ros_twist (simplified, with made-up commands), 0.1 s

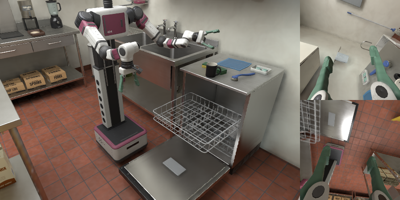R 562 -212 981, 0 0 -100, 0 -100 0, 100. L 643 449 1142, 98 19 3, 13 -52 -84, 100. Camera 1453 -784 1507, -67 54 -51, 64 77 -2

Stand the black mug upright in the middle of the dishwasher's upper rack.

right_twist: {linear: {x: 0.000, y: 0.000, z: 0.000}, angular: {x: 0.00, y: 0.00, z: 0.00}}
right_gripper: {position: 0.100}
left_twist: {linear: {x: -0.011, y: 0.096, z: -0.152}, angular: {x: -1.26, y: 0.46, z: 0.72}}
left_gripper: {position: 0.100}
